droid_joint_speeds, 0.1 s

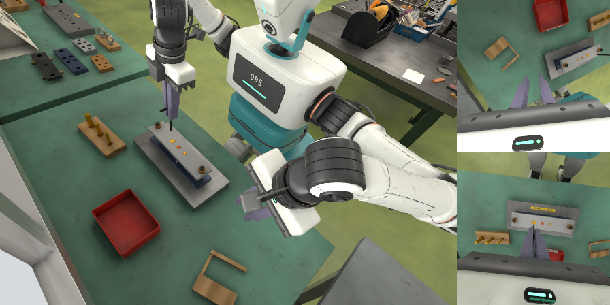R joints 138 17 -110 93 -47 89 -116, 397 -58 204, 3 -5 -100, -4 100 -5, 5. L joints 125 64 -99 99 -55 97 36, 412 269 195, 0 -34 -94, -9 -93 34, 26. Torso joints 222. Base. Camera 631 391 647, -48 -44 -76, -77 63 12

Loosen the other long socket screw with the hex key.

[0.23, -0.89, -0.15, -0.59, 0.40, -0.10, 1.75, 1.00, 0.00, 0.00, 0.00, -0.01, 0.00, 0.01, -0.01, 0.80, -0.003, 0.000, 0.000, 0.00]
